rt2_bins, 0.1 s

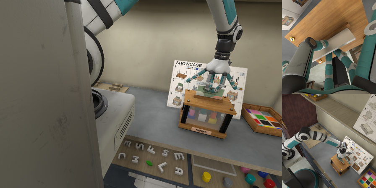R 538 -395 225, -1 1 -100, -100 7 1, 17, tips 0 -16 146, 113 -36 129, 10 13 146, -10 13 146, -112 -36 130. Base. Camera -133 -192 486, 86 20 -46, 25 -97 6

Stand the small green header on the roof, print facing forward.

0 128 128 131 128 128 128 227 128 128 128 128 128 128 128 128 128 128 129 128 128 128 128 128 128 128
